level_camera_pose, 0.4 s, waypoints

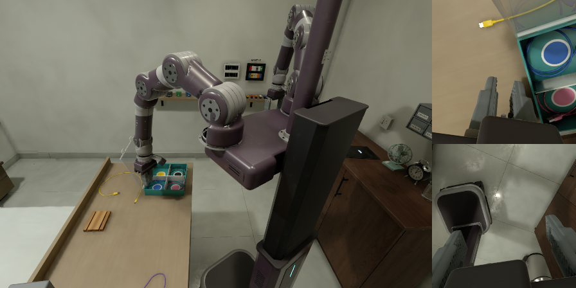R 344 458 1128, 0 100 0, 81 0 59, 94. L -297 693 764, -3 100 -7, 46 7 88, 18. Base. Camera 815, 2 53 85, 100 -4 0
R586614532500600500581500559094 L426673441497600493546507588018 B500500500

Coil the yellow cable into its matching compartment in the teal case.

L422676434502600497464503593018
